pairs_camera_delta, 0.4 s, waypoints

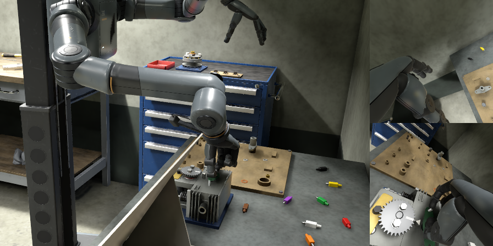R 82 131 1024, -4 96 29, 52 -22 82, 8, tips 17 28 108, 25 61 108, 6 44 69, -13 41 61. L 204 -283 1373, -4 95 32, -99 -7 7, 96, tips 17 13 122, 29 -106 123, 6 -107 125, -18 -107 121. Base. Camera 522, 4 -95 -32

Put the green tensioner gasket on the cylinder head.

R: position x=+1 y=+1 z=+0 rotation rx=+0.9 ry=-0.2 rz=-0.4 grip=+4 thumb thumb_x=+0 thumb_y=-3 thumb_z=+0 index index_x=+0 index_y=+3 index_z=+0 middle middle_x=+0 middle_y=+0 middle_z=-1 ring ring_x=+0 ring_y=+0 ring_z=+0 | L: position x=+0 y=+0 z=+0 | base forward=+0 left=+0 turn_left=+0.0
